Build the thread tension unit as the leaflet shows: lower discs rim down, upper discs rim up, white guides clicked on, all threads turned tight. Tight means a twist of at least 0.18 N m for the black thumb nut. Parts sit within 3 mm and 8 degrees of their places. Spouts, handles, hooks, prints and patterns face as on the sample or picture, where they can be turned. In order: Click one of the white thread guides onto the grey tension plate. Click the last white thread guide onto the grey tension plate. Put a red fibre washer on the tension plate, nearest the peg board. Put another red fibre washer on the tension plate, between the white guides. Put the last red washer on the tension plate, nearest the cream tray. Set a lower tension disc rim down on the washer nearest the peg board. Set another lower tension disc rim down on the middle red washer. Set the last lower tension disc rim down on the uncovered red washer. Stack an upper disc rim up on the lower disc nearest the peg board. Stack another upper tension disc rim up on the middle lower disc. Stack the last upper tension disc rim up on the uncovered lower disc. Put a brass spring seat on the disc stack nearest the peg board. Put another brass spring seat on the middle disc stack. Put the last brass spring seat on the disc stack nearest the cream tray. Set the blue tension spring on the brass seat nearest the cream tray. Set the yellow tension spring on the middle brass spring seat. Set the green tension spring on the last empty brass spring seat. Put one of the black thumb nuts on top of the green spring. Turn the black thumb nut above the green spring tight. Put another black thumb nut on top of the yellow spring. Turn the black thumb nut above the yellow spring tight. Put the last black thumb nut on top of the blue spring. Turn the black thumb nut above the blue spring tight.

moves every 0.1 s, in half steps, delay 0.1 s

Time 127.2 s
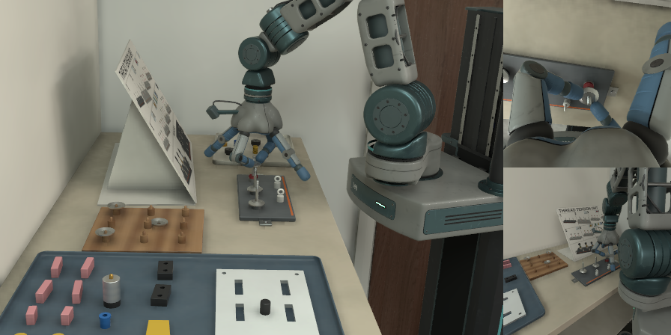C518 R507615597500600500554500584022t500480627i625500637m500521627r374500636e558506569

R502508501
R502510501
R500510500
R500510500
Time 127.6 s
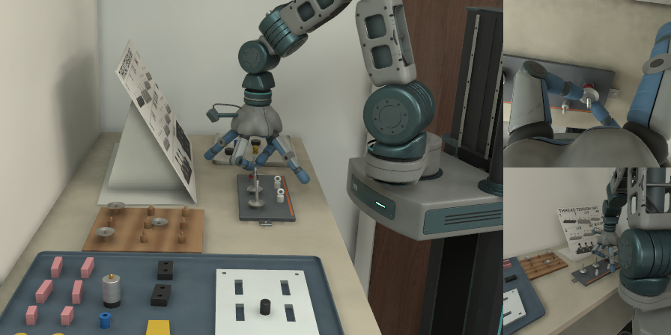C518 R507617597500600500554500584022t500480627i625500637m500521627r374500636e557507570

R500510500
R500510500
R500512500
R500512500
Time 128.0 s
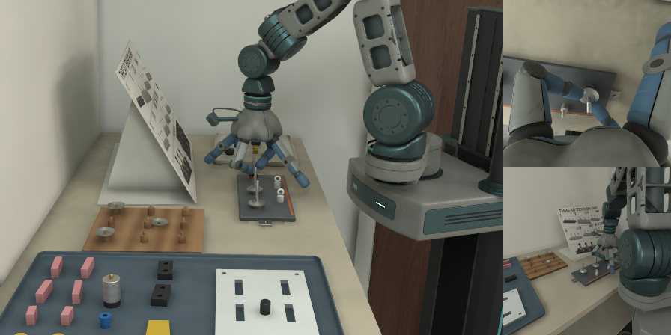C518 R507620597500600500554500584022t500480627i625500637m500521627r374500636e555507570

R500510500
R500510500
R500508500
R500506500
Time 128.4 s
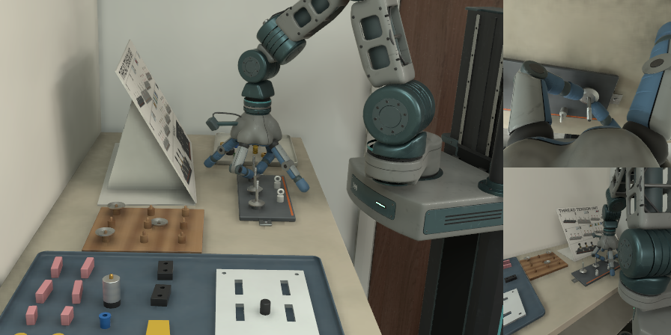C518 R507622597500600500554500584022t500480627i625500637m500521627r374500636e554508571

hold
hold
hold
hold
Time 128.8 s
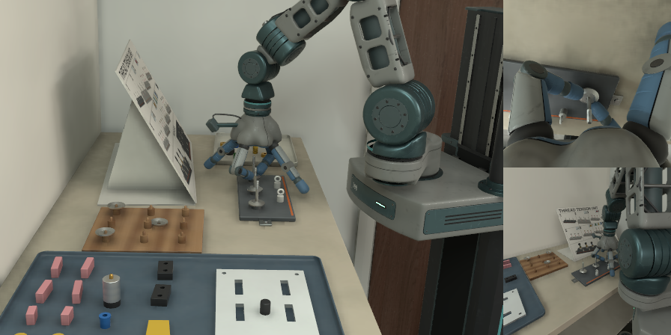C518 R507622597500600500554500584022t500480627i625500637m500521627r374500636e553508571

Rr501500501
Rt500502499m500497498
R500498500t500499500m500501500r500500499
Rt500497500m500503500r499500500
R500496500t500495500m500505500
Rt500491500m500509500
